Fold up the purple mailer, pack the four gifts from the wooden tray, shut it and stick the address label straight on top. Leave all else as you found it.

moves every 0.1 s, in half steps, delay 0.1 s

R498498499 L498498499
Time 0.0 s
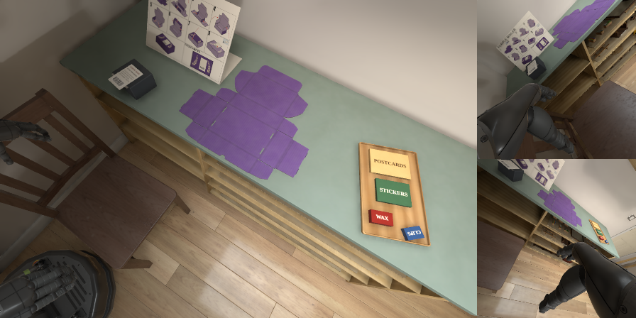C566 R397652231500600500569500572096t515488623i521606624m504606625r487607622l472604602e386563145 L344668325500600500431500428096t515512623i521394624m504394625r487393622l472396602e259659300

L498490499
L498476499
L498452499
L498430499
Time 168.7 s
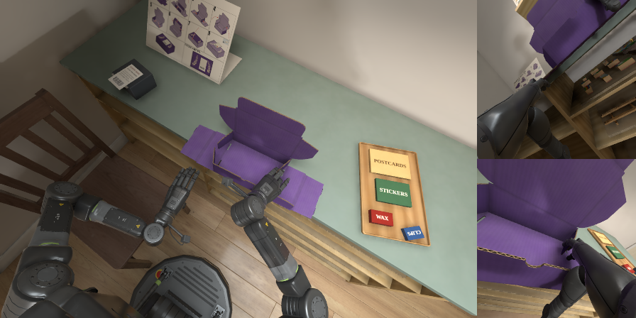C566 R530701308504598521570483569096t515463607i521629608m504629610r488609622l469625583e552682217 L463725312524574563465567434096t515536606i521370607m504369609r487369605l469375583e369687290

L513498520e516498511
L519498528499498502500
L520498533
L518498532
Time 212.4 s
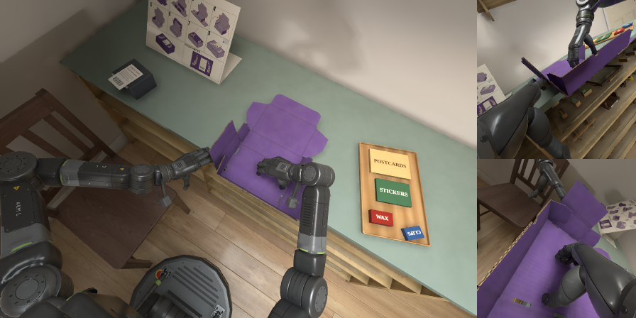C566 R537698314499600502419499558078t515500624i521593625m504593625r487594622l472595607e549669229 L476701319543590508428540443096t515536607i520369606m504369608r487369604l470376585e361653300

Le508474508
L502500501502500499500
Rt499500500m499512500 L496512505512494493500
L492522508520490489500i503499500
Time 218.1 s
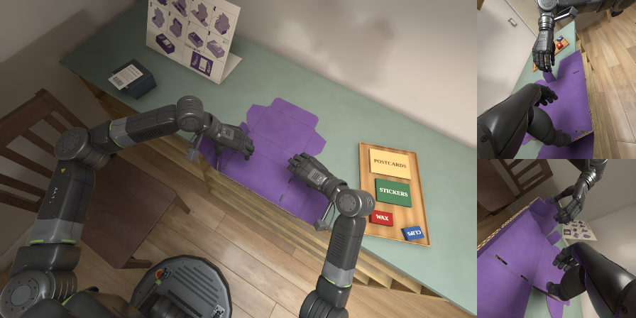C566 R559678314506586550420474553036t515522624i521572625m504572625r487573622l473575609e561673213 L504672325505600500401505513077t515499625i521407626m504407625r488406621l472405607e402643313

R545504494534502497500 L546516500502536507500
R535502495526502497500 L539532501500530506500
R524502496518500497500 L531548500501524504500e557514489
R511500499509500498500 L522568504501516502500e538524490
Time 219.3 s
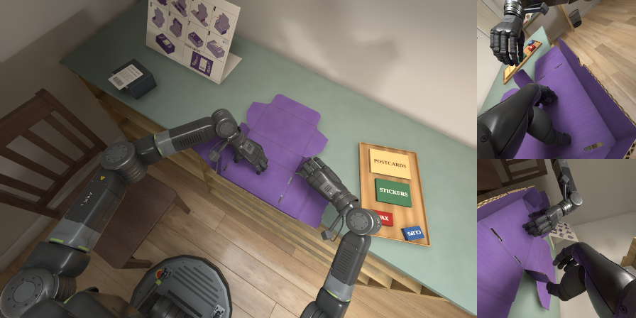C566 R568678314508571570419464547036t515522624i521572625m504572625r487573622l473575609e561681206 L517698327500600500410500543077t515499625i521407626m505408625r488406621l472405607e426654309

L496524501m499498501
L496524501t501500500
Li501499500m499496501
hold
Lt501499500
Lm498495502
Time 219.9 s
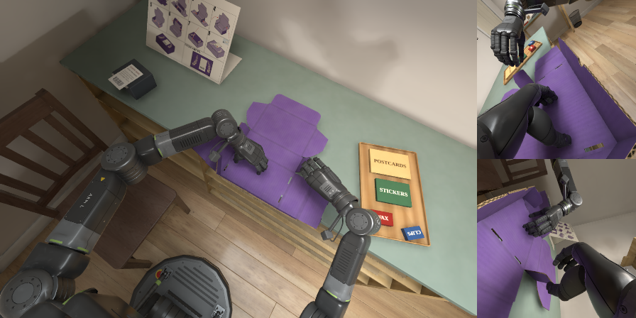C566 R568678314508572569419464547036t515522624i521572625m504572625r487573622l473575609e561681206 L517698327501600500410501543077t515501624i521407626m505409625r488406621l472405607e427654309

hold
L494524500501500502500t501498500m498494502
R498496501 Li500499499
R497496503 Lm498493502
L496524501m498493501
Li500500501m498492501
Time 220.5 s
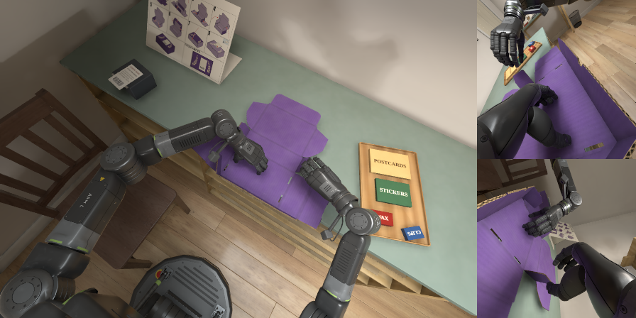C566 R568678314508571569419464547036t515522624i521572625m504572625r487573622l473575609e561681206 L517698327502600501410501544078t515500624i521406625m504409625r488406621l472405607e426655309

hold
Lm497491501
R500500500 Lt501498501i500501500m497491502
R499502504
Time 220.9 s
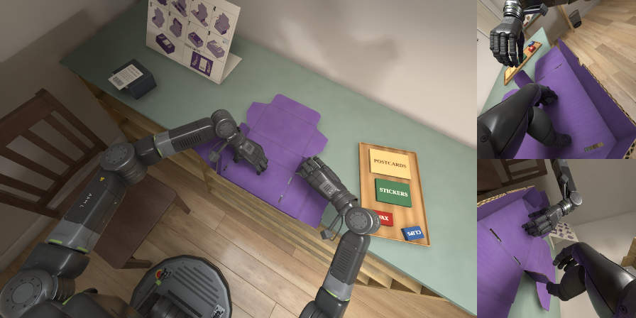C566 R568678315508571569419464547036t515522624i521572625m504572625r487573622l473575609e561681206 L517698327502600500410501544078t515500624i521406626m504408625r488406621l472405607e426655309

R500508508 Lt501497501m497491502
R500512515 Lm498490501
R501516517502500501500
R501520519
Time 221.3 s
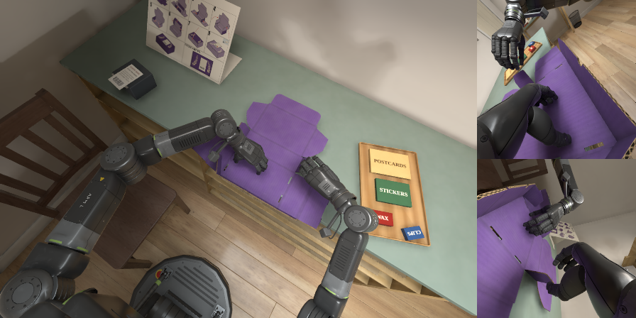C566 R568680316508571569419464547036t515522624i521572625m504572625r487573622l473575609e560681207 L517698327502600500410501544078t515500625i521407626m504407625r488406621l472405607e426655309

R501522519502498501500 Lt500498500
R500522521 Lm498491501
R500518521 L496524499499500504500
R501518519502500501500
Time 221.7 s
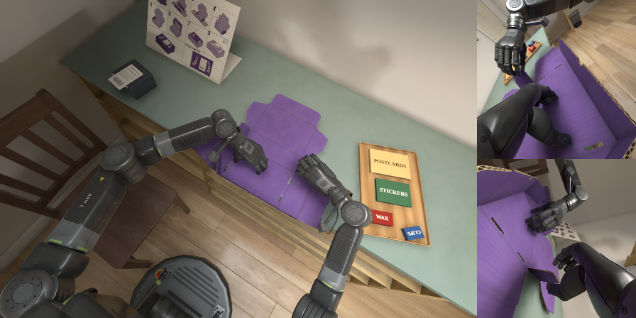C566 R568685321507571570419463546036t515522624i521572625m504572625r487573622l473575609e558681211 L517698327502600501410501543078t515500624i521407626m504406625r488406621l472405607e426655309

R502514515
R501510511
R502504507500500500500
hold
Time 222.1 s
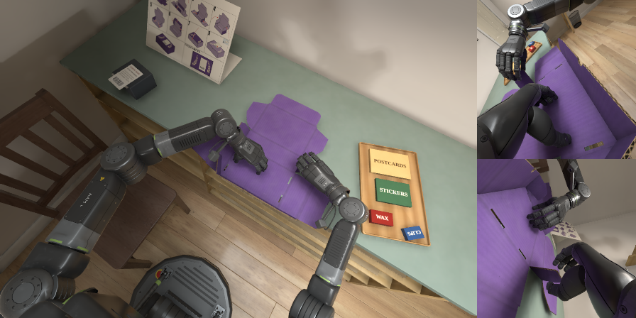C566 R569687324507570571419462545036t515522624i521572625m504572625r487573622l473575609e556681213 L517698327502600500410501544078t515499624i521407626m504406625r488406621l472405607e426655309

Lm499492501
hold
Lt499498500
hold
hold
R501500498
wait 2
R500500500
hold
Lt499499501
Rt500504500i500497500m500497500r500497500l500498500
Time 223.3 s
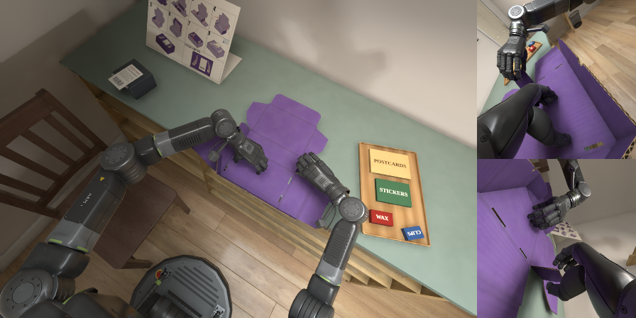C566 R569688324507570571419462545036t515522624i521572625m504572625r487573622l473575609e556681214 L517698327502600500410501544078t515500624i521407626m504406625r488406621l472405607e426655309

Rt500506500i500495500m500495500r500495500l500495500 Lm500492501
Rm500495500r500495500 Lt499499500
Rt500505500i500495500m500495500r500495500l500495500 Lt499497500i500501500m500499500
Rt500504500i500495500m500495500r500495500l500495500 Lt500491500i500504500m500502500
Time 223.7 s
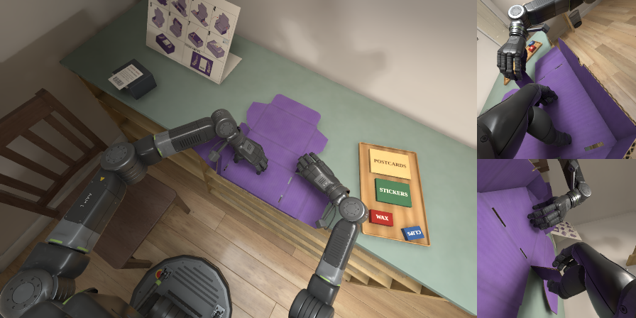C566 R569688324507570571419462545026t515527624i521568625m504568625r487569622l473571609e556681214 L517698327501600500410501543078t515499625i521407626m504407625r488406621l472405607e426655309

Rt500504500i500495500m500495500r500495500l500495500 Lt500484501i499508501m500504500
Rt500504500i500495500m500495500r500495500l500495500 Lt500486501i500506501
Rt500504500i500495500m500495500r500495500l500495500 Lt500489501i500504501m500502501
Rt500504500i500495500m500495500r500495500l500495500 Lt500492500i500503500
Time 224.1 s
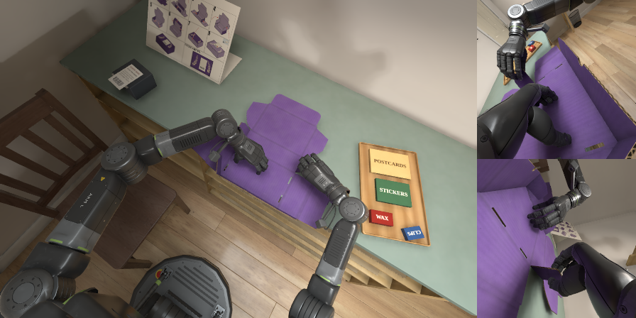C566 R569688324507570571419462545015t515532624i521562625m504562625r487562622l473565609e556681214 L517698327501600500410501543076t515499625i521408626m504407625r488406621l472405607e426654309

Rt500504500i500495500m500495500r500494500l500495500
Rt500505500i500494500m500495500r500494500l500495500
Rt500505500i500494500m500495500r500494500l500495500 Lt500494500i500502500m500501500
Rt500505500i500495500m500495500l500495500 L494524500t500495501i500501500
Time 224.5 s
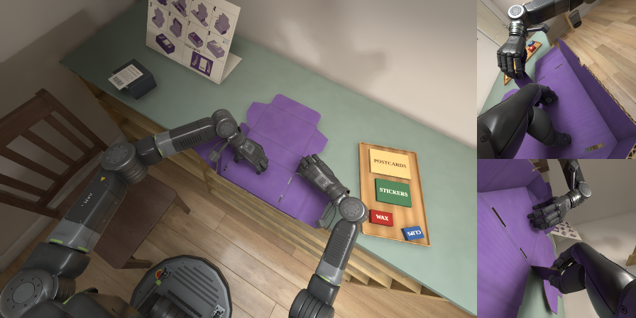C566 R569688324507570571419462545004t515537624i521556626m504555626r487555622l473558609e556681214 L517698327501600500410501544076t515499624i521409626m504408625r488406621l472405607e426655309

Rt500502499i500498499m500499499r500495500l500494500 Lt500496501m500500501
Rt501507497i500497498m500499499l500495500 Lt500497501i499500500
Rt501512495i500496497m500499498r501497499 Lt500498500
Rt501513495i500495498m500498499r501497499 Li500499500
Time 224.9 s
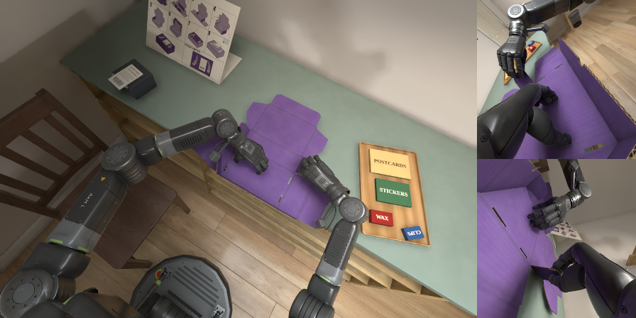C566 R569688323507570571419462545000t515537625i521552625m504553625r487551623l472551610e556681214 L517698327501600500410501544076t515499625i521409626m504408625r488406621l472405607e427654309

hold
Rt501512496r500497498 Lt500499500
Rr500496498 Lm500499501
hold
Rr501497499
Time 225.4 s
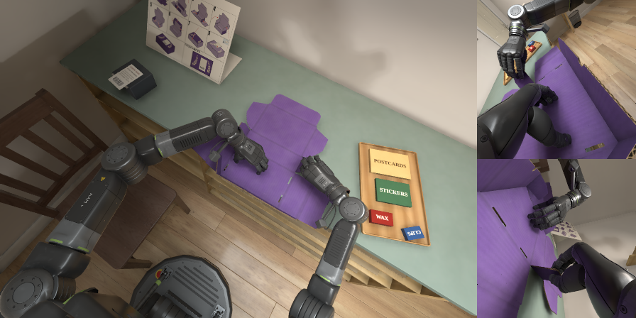C566 R569688324507570571419462545000t515538624i521552625m504552625r487551623l473550609e556681214 L517698327501600500410501544076t515500624i521409626m504408625r488406621l472405607e426655309

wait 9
Ri500496499r501496498
hold
hold
Rt502517494i499493497m500497498
Rt502520492i499492496m501496498r500496498
R496498501l500499500
R496496501498500499500t502520492r501495498
R490494499493498494500m500496498
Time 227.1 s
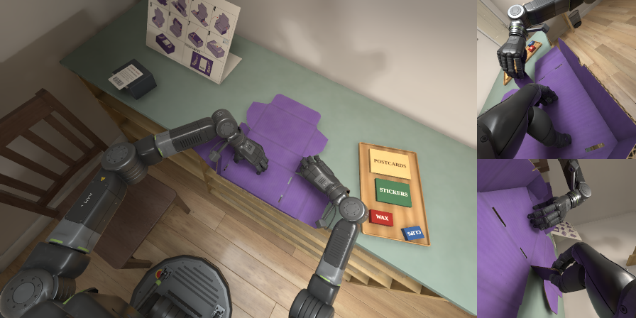C566 R569688324507570571419462545000t515539624i521552625m505552625r487551622l473550609e556681214 L517698327501600500410501544076t515500624i521409626m504408625r488406621l472405607e426655309

R487492496489496487500i499492497r501495497
R479490494485496481500
R474490490481496478500
R469492485479498478500t503521492r501497499
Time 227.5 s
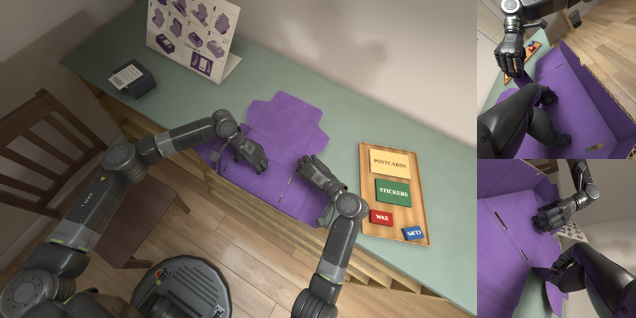C566 R566687323513575565415474546000t515538624i521551625m504552624r487551621l473549609e557678214 L517698327501600500410501544076t516500624i521409626m504408625r488406621l472405607e426655309

R468494481479500478500i499493497m500497499
R467498478480502482500
R469502477483504487500
R472508475486506490500t505521492
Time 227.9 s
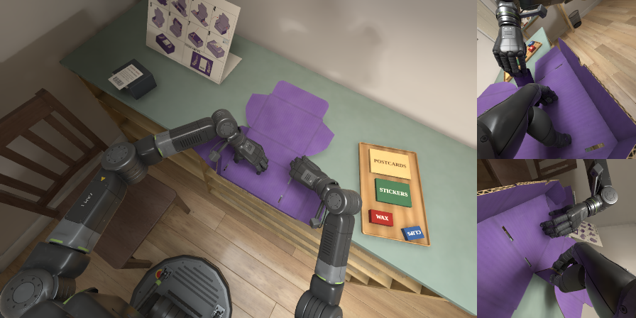C566 R561686319524580556412493548000t514538624i521551625m504552625r488552622l473549609e559676214 L517698327501600500410501544076t515500624i521408626m504408625r488406621l472405607e426655309

R474512474490508493500e509504482
R476518475493508496500
R478522475494510498500
R479526479496512501500
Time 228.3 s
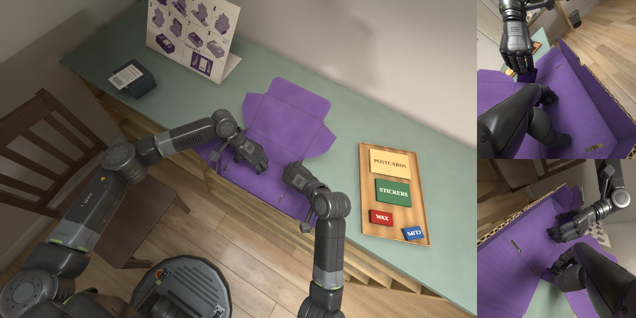C566 R556688314531581550415500552000t514539624i521552625m504552625r488552622l473549609e561677210 L517698327501600500410501544076t515500624i521408626m504408625r488406621l472405607e427654309

R482526482498512501500
R487522488497510503500
R492518492497508503500t506520492l503498499
hold
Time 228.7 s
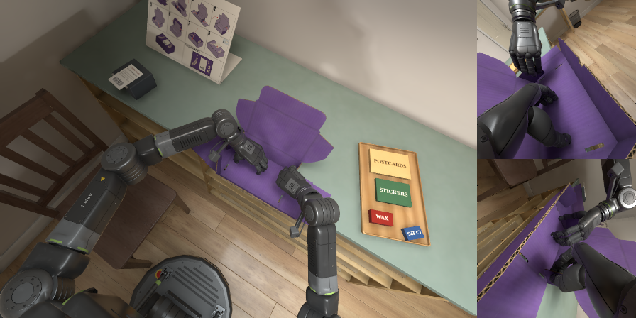C566 R553691312534581547418501558000t514539624i520552625m504552625r488552622l471551610e561680207 L517698327501600500410501544076t515499624i521408626m504407625r488406621l472405607e427654309

R499510496498504501500
hold
hold
R501506496r500504500l499505501
Rr501504500l498507502
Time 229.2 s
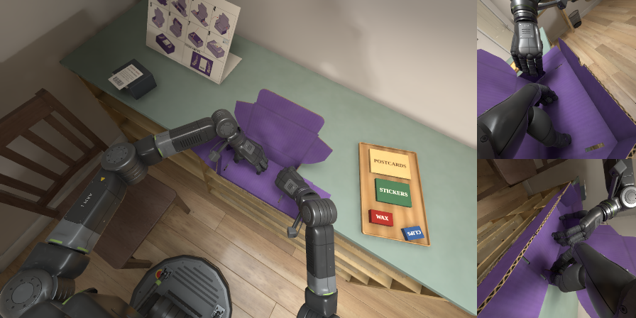C566 R553692311535581547419501559000t514539624i520552625m504552625r488551622l472551610e560681206 L517698327501600500410501544076t515499624i521408626m504407625r488406621l472405607e427654309

Rr501504500l498507502
Rr501504500l499508501
Rm500495498r500504500l499508501
Rr500504500l499508501
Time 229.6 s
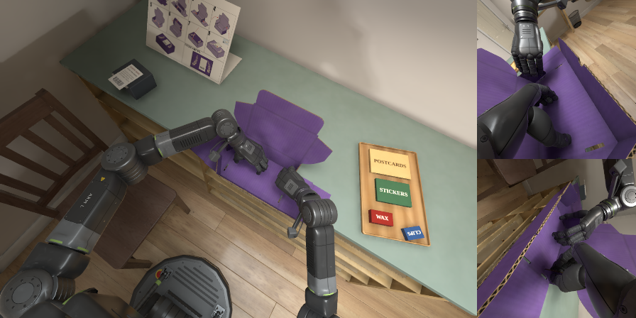C566 R553692311535581546420501560000t514540624i521553625m504553625r489556622l470559612e560681206 L517698327501600500410501544076t515500624i521408626m504408625r488406621l472405607e427654309

Rr499505500l500508500
Rr499505501l500508500
hold
hold
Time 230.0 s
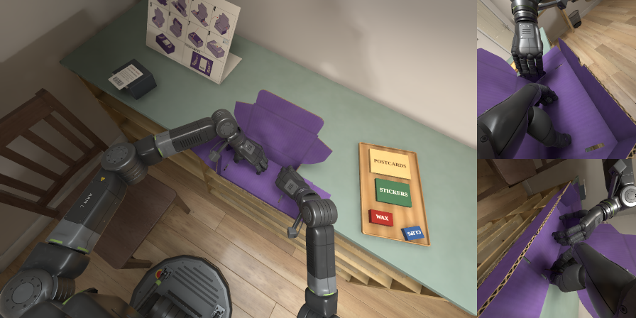C566 R553692311535581546420500560000t514540624i521553625m504553625r488562622l470571613e560681206 L517698327501600500410501544076t515499624i521408626m504408625r488406621l472405607e427654309

R498504499498504499500r499511501l497509499
R495504503498508499500
R490504506496514499500l498507499
R490504507497522497500
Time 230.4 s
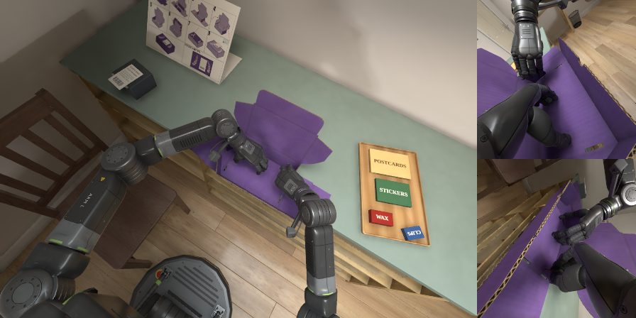C566 R553692311536581545421501562000t514540624i521553625m504553625r487572623l468579612e560681207 L517698327501600500410501544076t515499624i521408626m504408625r488406621l472405607e427654309

R487506509495528496500
R486504513495530495500
R486504513497528495500
R489504511497526497500
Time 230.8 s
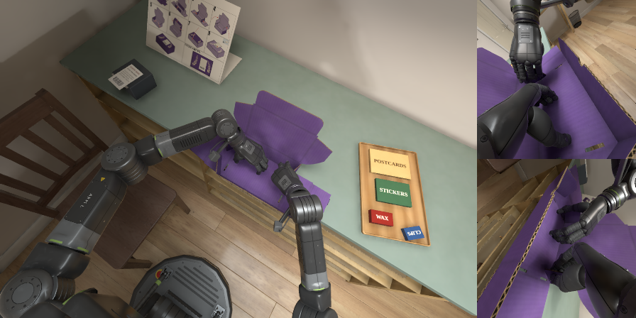C566 R551693313545581537433504574000t514540624i521553625m504553625r487574623l467583611e558681210 L517698327501600500410501544076t515499624i521408626m504408625r488406621l472405607e427654309

R492504508499518498500
R495502505499512498500
R496502501498506499500
hold
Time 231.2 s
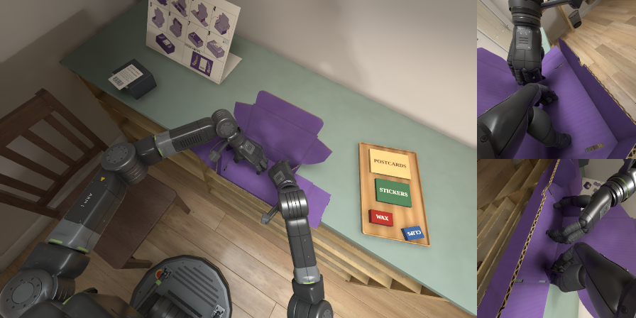C566 R549693315552580529443506582000t515540624i521553625m504553625r487574623l467583611e555682213 L517698327501600500410501544077t515499624i521408626m504408625r488406621l472405607e427654309

hold
Rt503509497i500498498m501494495r501494498l503507498
Rt505521490i501497498m501488492r501491498l501502499
Rm501489493
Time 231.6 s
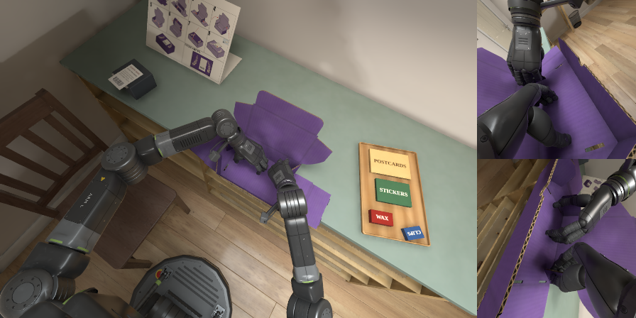C566 R549693315552581528444507583000t514540624i521553625m504553625r487573623l468584611e555681214 L517698327501600500410501544077t515500624i521408626m504408625r488406621l472405607e427654309

Rl499496501
Rt506520491l501494501
Ri499495498
Rm501488494l501497500
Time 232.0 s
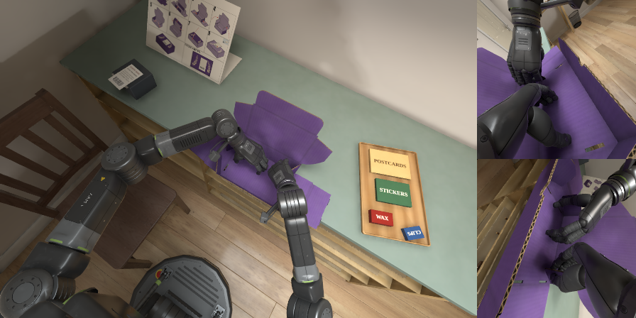C566 R549693315552581528444507583000t515541623i522554625m504553624r488566621l468582611e555681214 L517698327501600500410501544077t515500624i521408626m504408625r488406621l472405607e427654309

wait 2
L494522500
L494520500
L494516500
L494510500
L494504500
R499502498500502500500 L494496498501500502500
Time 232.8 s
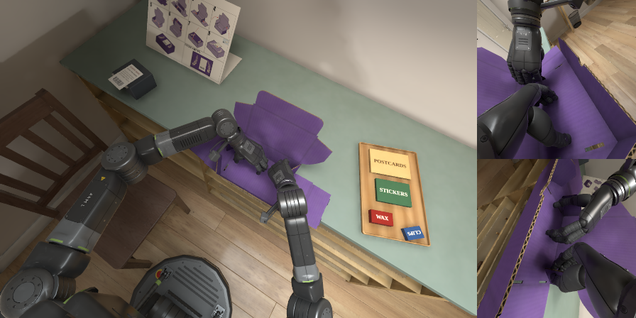C566 R549693315552581528444507583000t515541623i522554625m503553624r488566621l469579611e555681214 L517698327501600500410501544076t515499624i521408626m504407625r488406621l472405607e426654309

L495484496504500499500
L495468495509500496500t500501500i500499500
L496448493516502494500
L493438494521504491500e472468511
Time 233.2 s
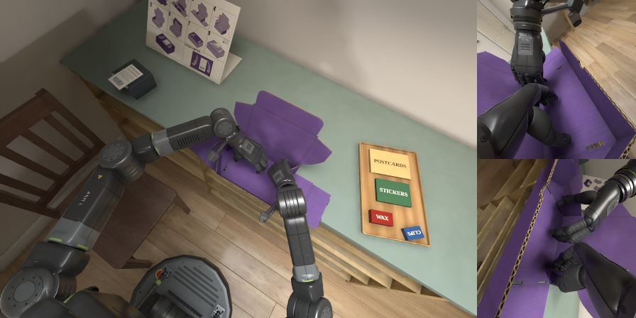C566 R549693315552581528445507583000t515541623i522554625m503553624r488566621l469579611e555682214 L517694327502600504410500544077t515499624i521407626m504407626r488406621l472405607e424653310

L495432496525504486500e466466511
L491436504527504485500
L479444515527504487500
L466458526522504489500
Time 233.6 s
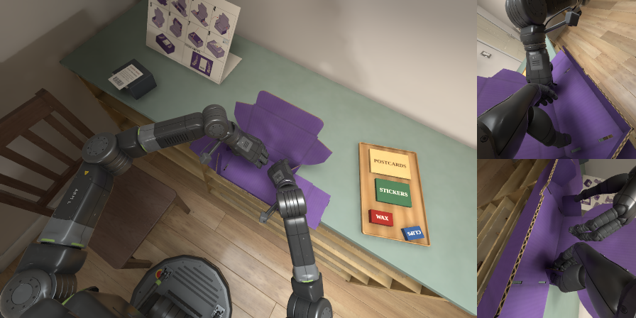C566 R549693315552581528445507583000t515541623i522554625m503553624r488566621l469579611e555682214 L515681328512597522412500547078t515499624i521407626m504407626r488406621l472405607e417647312

L450480536512504493500
L443498540505502495500
L452520536
L472534527
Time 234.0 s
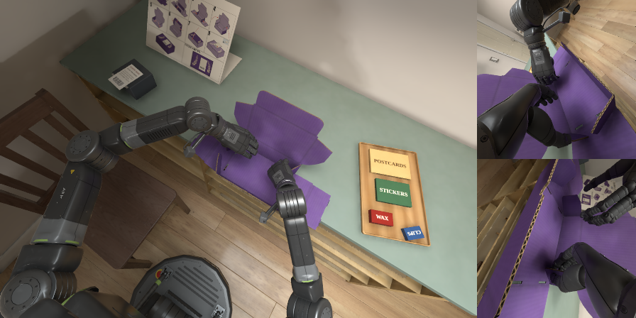C566 R549693315552581528445507583000t515541623i522554625m503553624r488566621l469579611e555682214 L506678335517594530412500548078t515499624i521407626m504407626r488406621l472405607e407646313

L495540517
L506538508
L517528499
L519518491
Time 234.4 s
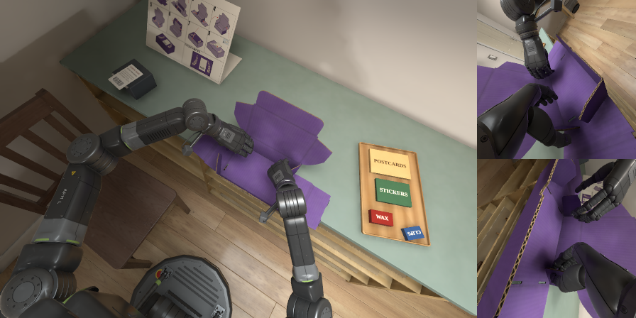C566 R549693315552581528445507583000t515541623i522554625m503553624r488566621l469579611e555682214 L505686339517594529412500548078t515499624i521407626m504407626r488406621l472405607e405651313

L523508486e519498499
L523504486
L523500484
L521502485
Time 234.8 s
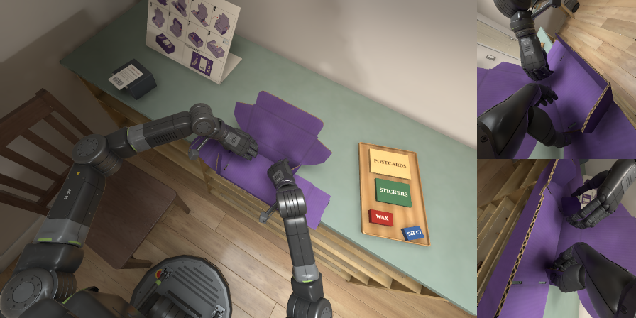C566 R549693315552581528445507583000t515541623i522555625m503553624r488566621l469579611e555682214 L509688337516594530412500548078t515500624i521407626m504407626r488406621l472405607e409651312

L516502488
L510500493
hold
R501500498
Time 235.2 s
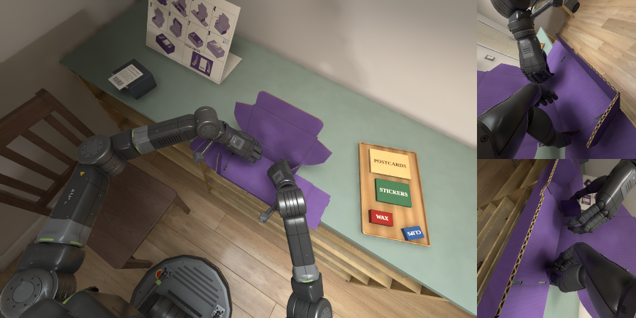C566 R549693315552581528445507583000t515541623i522555625m503553624r488566621l469579611e555682214 L512688335516594529412500548078t515500624i521407626m504407626r488406621l472405607e411651312

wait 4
L499498496
L497498495
hold
hold
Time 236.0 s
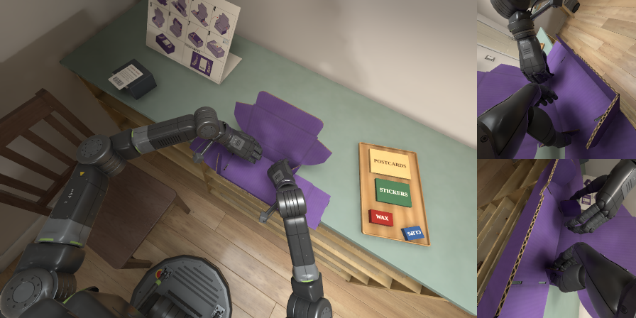C566 R549693315552581528445507583000t515541623i522555625m503553624r488566621l469579611e555682214 L512688335516594530412500548078t515500624i521407626m504407626r488406621l472405607e411651312

hold
R501502496502500501500
R499504496504500499500
R500508494507500498500
R498510493511502499500
R498512491513502499500
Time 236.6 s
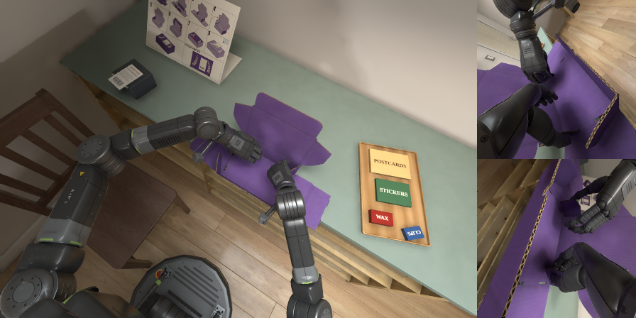C566 R549694315553579530444505583000t515541623i522555625m503553624r488566621l469579611e555683213 L512688335516594529412500548078t515500624i521407626m504407626r488406621l472405607e411651312

R498514491513500499500
R500512494511500499500 L501498498
R500510494
R501508496504502501500
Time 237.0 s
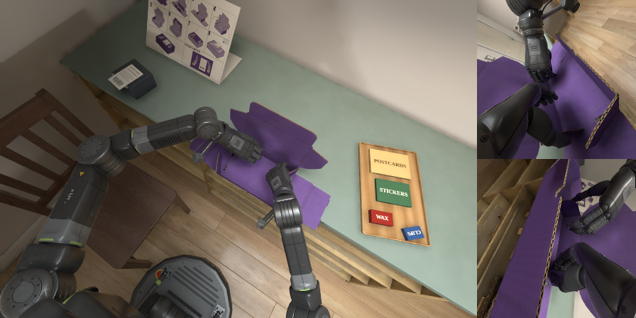C566 R548695314553576537444499583000t515541623i522555625m503553624r488566621l469579611e555687208 L512688334516594529412500548078t515500624i521407626m504407626r488406621l472405607e411651312

Lt499500500
hold
R501508498498500499500
hold
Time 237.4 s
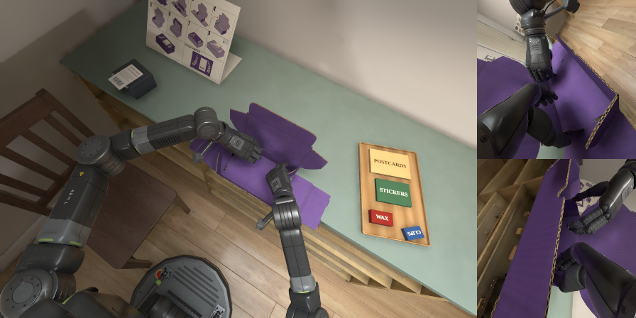C566 R548696314554575538445497583000t515541623i522554625m503553624r488566621l469579611e555688207 L512688334517594529412500548078t515500624i521407626m504407626r488406621l472405607e411651312

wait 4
R501510496
hold
R501512496
hold
R501514498
hold
hold
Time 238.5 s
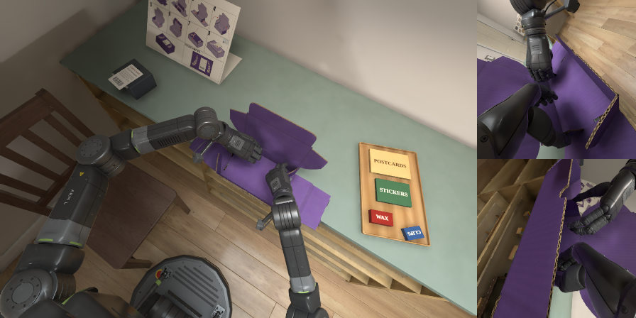C566 R548696314554575539445497583000t514541623i521554625m503553624r488566621l469579611e555688207 L512688334517594530412500548078t515500624i521407626m504407626r488406621l472405607e411651312

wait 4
L499490498t500505500i500494500m500494500r500494500l500496498
L496480499502502501500t500511499i500492500m500489500r500489500l500492496
L492464500t501515497i500485497m500485498r500487498l500488493
L488456499500500500500t501516494i500484493m500483494r500484495l500486491
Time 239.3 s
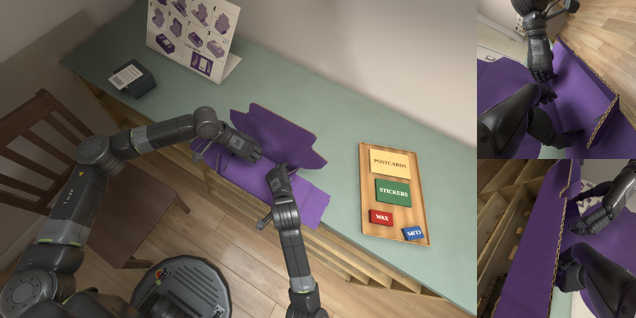C566 R548696314554575539445497583000t514541623i521554625m503553624r488566621l469579611e555688207 L512687334517594530413500548090t515506624i521401626m504401626r488400622l472402606e411651312

L485452496496494499500t500515492i500485492m500486493r500484492l499485489
L481458495492488498500t501517490i500483488m500483488r500484490l498484486
L474466490488478497500t499515489i500484488m500485488r500486489
L470474489485470496500t500510491i500488489m500489491r500490491e458488501
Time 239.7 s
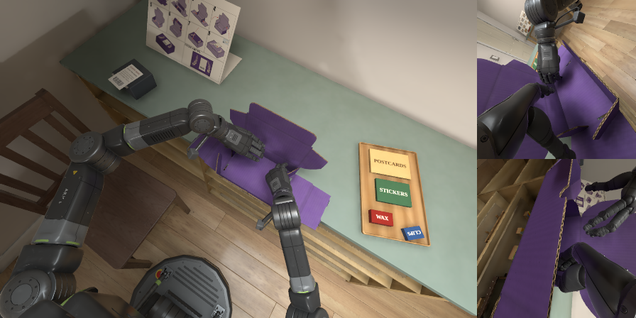C566 R548696314554575539445497583000t514541623i521554625m503553624r488566621l469579611e555688207 L509678334516595528411502545096t516526616i521382618m504380617r488380613l472384593e408647313

L466480488483466495500r500494495l499496495e454486502
L466482486480464497500l499496495
L467484484480464497500
L468482487481464495500i500500499
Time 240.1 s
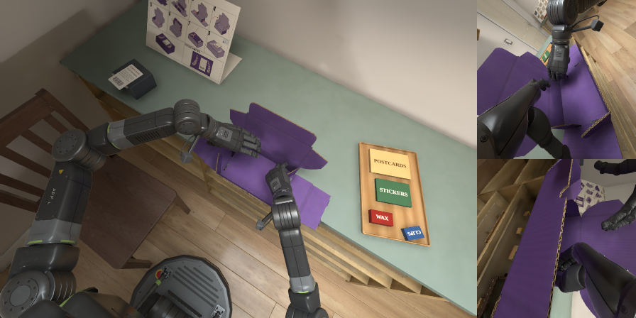C566 R548696314554575539445497583000t514541623i521554625m503553624r488566621l469579611e555688207 L502674331514597520403509524096t516536607i521370608m504370608r487369605l471379589e399645313

L464486488483464493500l499496496
L460492489486464490500
L453504489491464487500l499497496
L449514490496462484500
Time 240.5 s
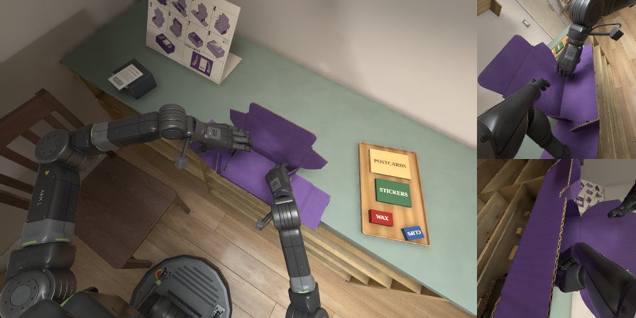C566 R548696314554575539445497583000t514541623i521554625m503553624r488566621l469579611e555688207 L495672329514598512401515497096t516536607i521370607m504370608r487369605l470376585e389644312

L446522491499464483500
L446524493502464480500
L446524493502464480500
L444524491502464480500
